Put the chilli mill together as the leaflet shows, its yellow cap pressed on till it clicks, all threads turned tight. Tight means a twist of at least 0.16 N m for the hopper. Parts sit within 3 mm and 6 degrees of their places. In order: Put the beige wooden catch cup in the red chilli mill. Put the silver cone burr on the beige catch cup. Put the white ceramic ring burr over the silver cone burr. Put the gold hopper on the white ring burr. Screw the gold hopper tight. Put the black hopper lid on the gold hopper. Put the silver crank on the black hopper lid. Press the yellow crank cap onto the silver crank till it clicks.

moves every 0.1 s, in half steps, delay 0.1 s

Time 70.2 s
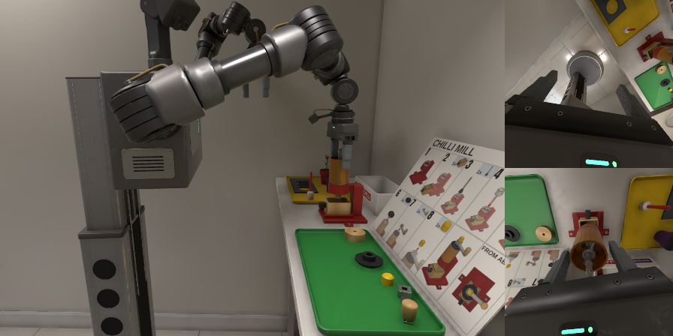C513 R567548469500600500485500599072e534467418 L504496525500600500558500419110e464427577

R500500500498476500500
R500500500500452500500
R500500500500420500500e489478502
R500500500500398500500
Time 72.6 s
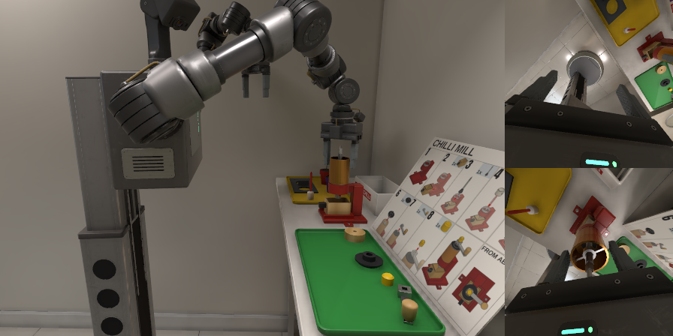C513 R567548469500600500578500438072e528457421 L504496525500600500558500419110e464427577

hold
hold
R500500500500500500474
hold
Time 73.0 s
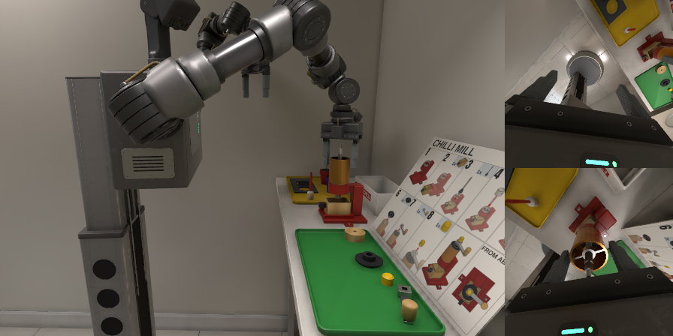C513 R567548469500600500583500444072e528456421 L504496525500600500558500419110e464427577

hold
R500500500
R500500500500504500500
R500500500500516500500
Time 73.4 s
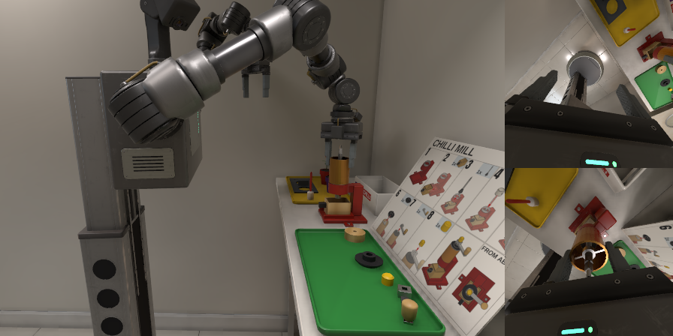C513 R567548469500600500583500444059e528456421 L504496525500600500558500419110e464427577

R500500500500536500500
R500500500500568500500
R500500500500596500500
R500500500500618500500
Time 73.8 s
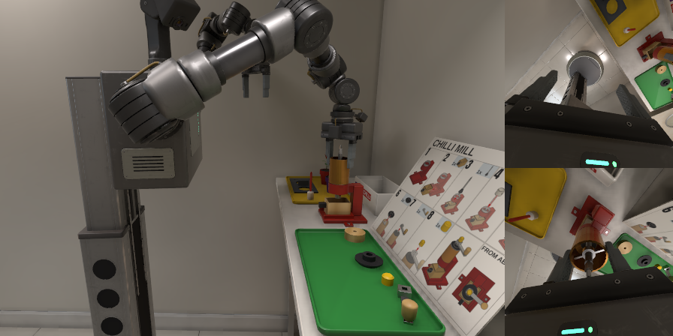C513 R567548469500600500569500427059e529458421 L504496525500600500558500419110e464427577

R500500500500624500500
R500500500500628500500
R500500500500628500500e514524493
R500500500500628500500e507514498
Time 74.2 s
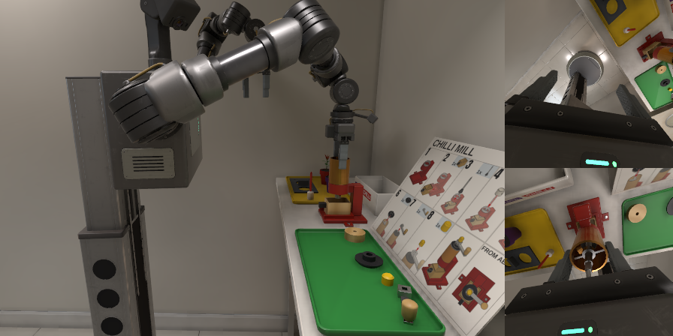C513 R567548469500600500497500400059e532463419 L504496525500600500558500419110e464427577

R500500500500626500500e500502500
R500500500500628500500e498496501
R500500500500628500500
R500500500500626500500e502502500
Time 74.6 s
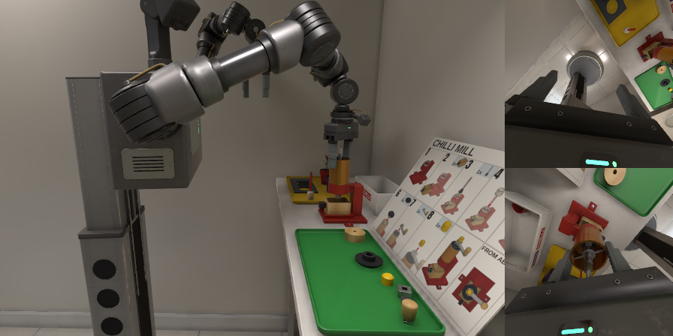C513 R567548469500600500424500435059e533465418 L504496525500600500558500419110e463427577

R500500500500628500500e500498502
R500500500500628500500e498494501
R500500500500630500500e500500500
R500500500500628500500e500502500
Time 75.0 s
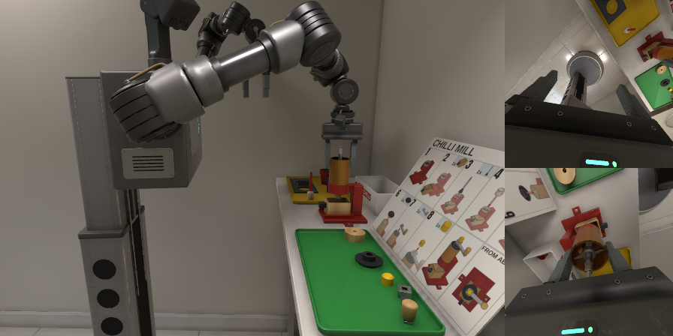C513 R567548469500600500403500522059e533465418 L504496525500600500558500419110e464427577

R500500500500628500500e502504500
R500500500500624500500e501502502
R498500500500618500500
R498500500500594500500
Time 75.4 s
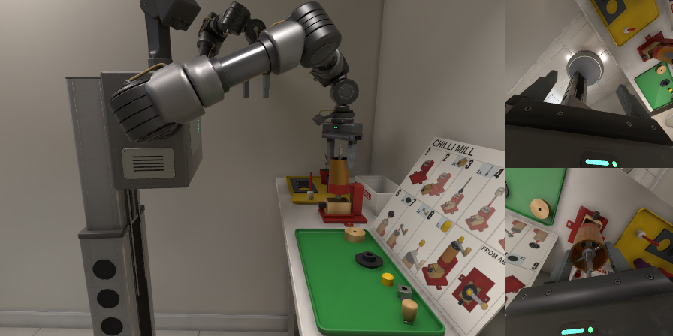C513 R568548470500600500448500586060e533465418 L504496525500600500558500419110e464427577

R496500499500566500500e504510499
R498500500500536500500
hold
hold
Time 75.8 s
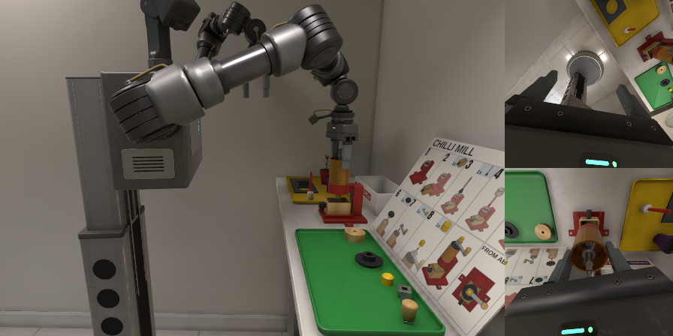C513 R567548469500600500482500598060e534467418 L504496525500600500558500419110e464427577

hold
R500500500500506500514
hold
hold
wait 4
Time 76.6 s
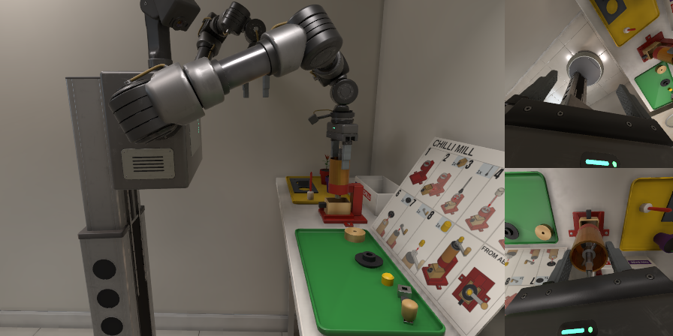C513 R567548469500600500483500598068e534467418 L504496525500600500558500419110e463427577

hold
R500498500
R500484500
R500464500500498500500
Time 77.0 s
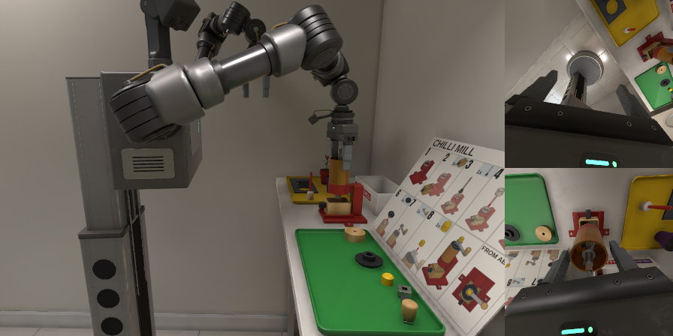C513 R567548469500600500484500599074e534467418 L504496525500600500558500419110e463427577

R498432500500488500500e471444507
R498410491500478500500e461426507
R499406463500470500500
R498426432500466500500
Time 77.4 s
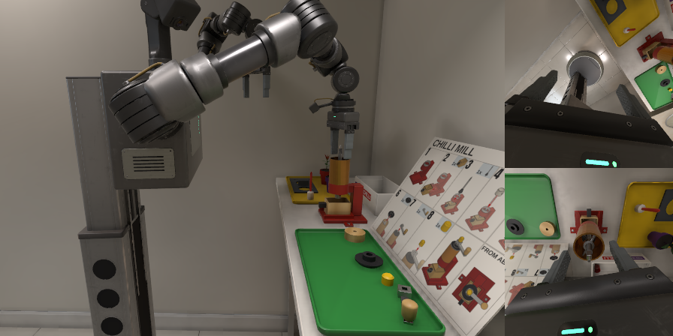C513 R567538469500600500478500597074e530458419 L504496525500600500558500419110e464427577

R501472403500464500500
R502516389500462502500
R501552389500460502500e516506395
R499566395500460502500e517520399
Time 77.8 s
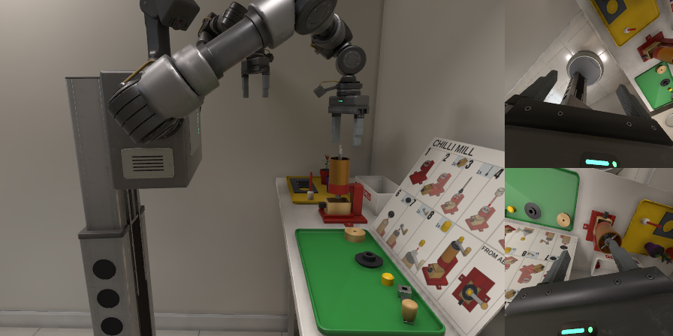C513 R567530454501600500456500590074e528451404 L504496525500600500558500419110e464427577

R499572403500460500500e517530405
R498576407500460500500
R500580407500460500500
R500582407500460500500
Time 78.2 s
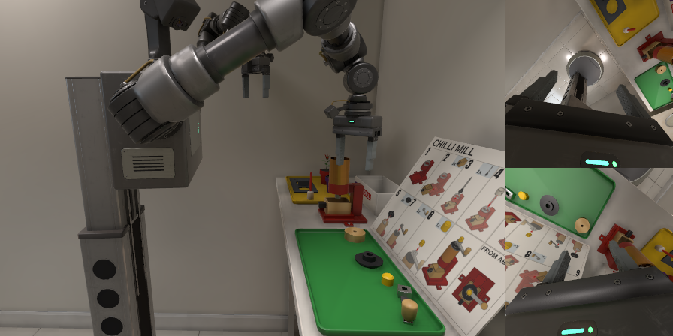C513 R567543434500600500434500575074e531456386 L504496525500600500558500419110e464427577

R500582407498460500500
R500582409498462500500
R499580411500464500500e504558425
R498576415500468500500e502566424
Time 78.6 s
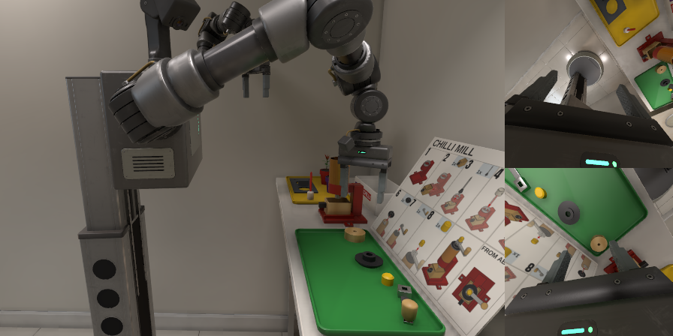C513 R567559417500600500416500555074e533464372 L504496524500600500558500419110e464427577

R500568424500474500500e500562434
R500556440500480500500e500558449
R500538465500488500500e501540469
R499524485e502526484
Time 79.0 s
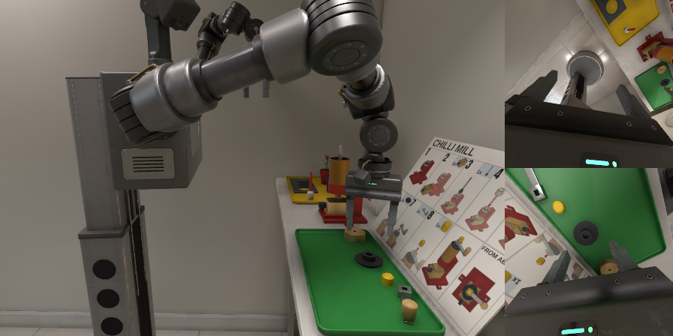C513 R567571404500600500408500540074e533475359 L504496524500600500558500419110e463427577

R500510498499498498500
hold
R500500500500500500500
hold
